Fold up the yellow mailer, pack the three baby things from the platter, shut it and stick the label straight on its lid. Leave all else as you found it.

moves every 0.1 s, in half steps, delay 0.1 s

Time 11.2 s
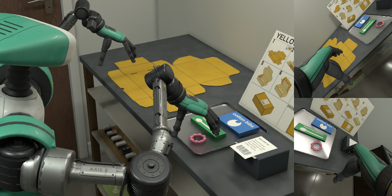C526 R527679564500600500597500522096t515488623i521606624m504606625r487607622l472604602e495657476 L467660658501600500402500478096t515512623i521394624m504394625r487393622l472396602e381668654

hold
R498492500e496504504 L498492500
R498476500500500498500e489506511 L498478498e508492497
R498456498e479498516 L496458498500500498500e512478497
R496444498e475488520 L496444498e512464497
R498442498e473482520 L496442500e508454499
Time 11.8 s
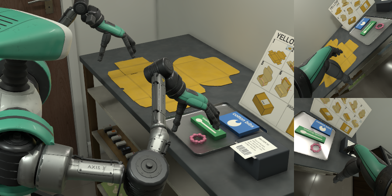C526 R527673564501600500597499522096t515488623i521606624m504606625r487607622l472604602e493657478 L467654658501600500402501478096t515512623i521394624m504394625r487393622l472396602e382666654

R498450500e475478518 L500450500e506454498
R500458500e477474514 L502456500e502456498
R502462502e477474512 L502460500e500460496
R502460500e475476516 L502458498e502460496
R500464500e473480516 L502462500e502462494
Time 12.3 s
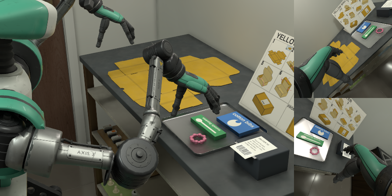C526 R527660564500600500597500522096t515488623i521606624m504606625r487607622l472604602e486651483 L467642658501600499402501478096t515512623i521394624m504394625r487393622l472396602e383654653

R500480500e473490514 L502476500e503474492
R502496502500500502500e479506514 L502494500e506494494
R502504500e491512511 Le506502496
L502502500500500502500
R502496500500500498500
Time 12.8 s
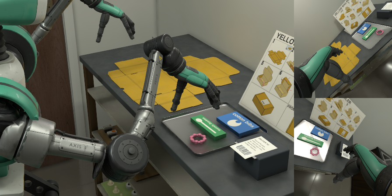C526 R527657564499600500597501522096t515488623i521606624m504606625r487607622l472604602e481650486 L467638658501600499402501478096t515512623i521394624m504394625r487393622l472396602e384650652

hold
L498498500
B500504501
B501510503
B501518505
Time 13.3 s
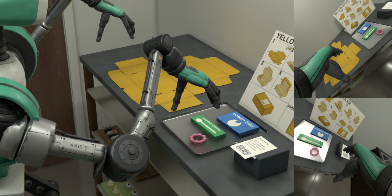C526 R527657565500600500597500523096t515488623i521606624m504606625r487607622l472604602e481650487 L467638658500600500403500478096t515512623i521394624m504394625r487393622l472396602e384649652

B502524507
B502530508
B503536510
B503542511
B504547513
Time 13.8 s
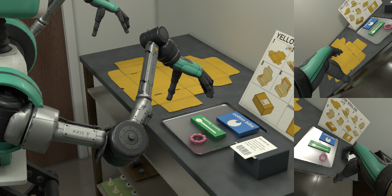C526 R523657583500600500597500525096t515488623i521606624m504606625r487607622l472604602e480650502 L461638675500600500403500475096t515512623i521394624m504394625r487393622l472396602e379649665

B504551514
B504555516
B504559516
B504561517
B504563517
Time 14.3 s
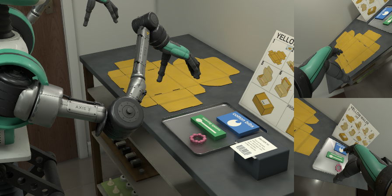C526 R516657618500600500595500530096t515488623i521606624m504606625r487607622l472604602e477650533 L449638706500600500405500470096t515512623i521394624m504394625r487393622l472396602e368649691

B504564518
B504565518
B504564518
B504563517
B505561517
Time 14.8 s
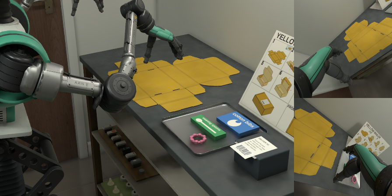C526 R505657658500600500593500536096t515488623i521606624m504606625r487607622l472604602e471650571 L432638742500600499407500464096t515512623i521394624m504394625r487393622l472396602e352649721

B504559516
B504555515
B504551514
B504547513
B503542512
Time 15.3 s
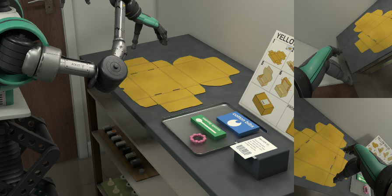C526 R493657692500600500591500541096t515488623i521606624m504606625r487607622l472604602e464650604 L415638772500600499409500459096t515512623i521394624m504394625r487393622l472396602e337649747

B502536510
B502530509
B502524506
B502517505
R502500496 B501510503
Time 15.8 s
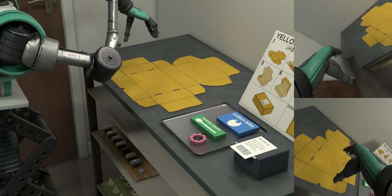C526 R485657711500600500590500544096t515488623i521606624m504606625r487607622l472604602e459650624 L405638789501600499410500456096t515512623i521394624m504394625r487393622l472396602e327649763

hold
hold
hold
hold
hold
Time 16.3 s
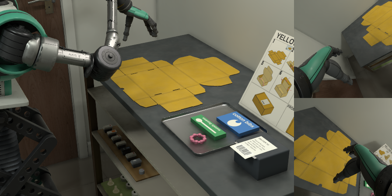C526 R484657713500600500590500545096t515488623i521606624m504606625r487607622l472604602e458650627 L405638790500600500410500456096t515512623i521394624m504394625r487393622l472396602e325649765

hold
hold
hold
hold
Lr500504501
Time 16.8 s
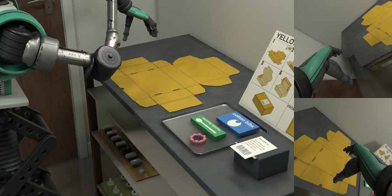C526 R484657713500600500590500545096t515488623i521606624m504606625r487607622l472604602e458650627 L404638790500600500410500456096t515512623i521394624m504394625r487393622l472396602e325649765

Li501500500m501500500r500524499l501512505
Li502500500m502500500r501557481l504543504
Li502500500r502558455l507562480
Lr503535451l505547455
Lr501509468l502519458
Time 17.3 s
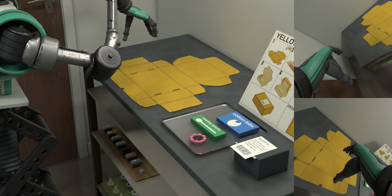C526 R484657713500600500590500545096t515488623i521606624m504606625r487607622l472604602e458650627 L404638790500600500410500456096t515512623i523395624m506394625r489458588l478454594e325649765

Ll500501480
Lr500499496l500499494
Lr500500498l500499497
Lr500500498l501500498e522518498
Lr500500499l501500499e542534497
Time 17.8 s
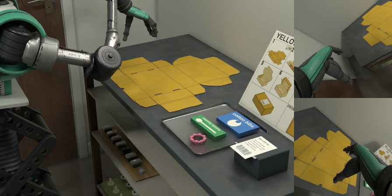C526 R484657713500600500590500545096t515488623i521606624m504606625r487607622l472604602e458650627 L404638790500600500410500456096t515512623i523394624m506394625r490460567l478461560e325649765

Le552540494
Le554536494
Le552530492
hold
L500498500
